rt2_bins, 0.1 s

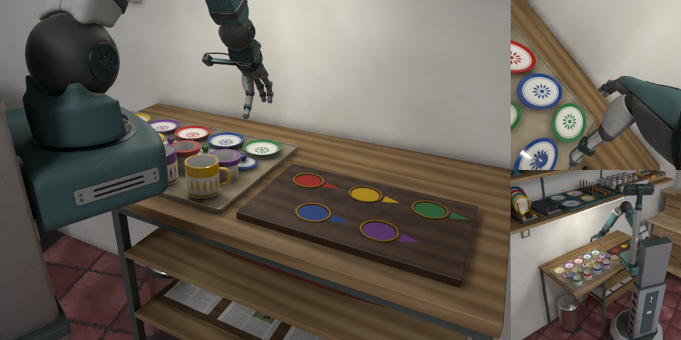R 560 248 137, 5 -5 -100, 86 51 2, 96, tips 15 -23 117, 21 115 118, 4 116 121. Base. Camera -105 -607 484, 55 71 -44, 79 -61 0

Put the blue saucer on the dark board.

0 125 141 120 123 124 141 0 128 129 128 128 129 126 128 129 127 128 128 128
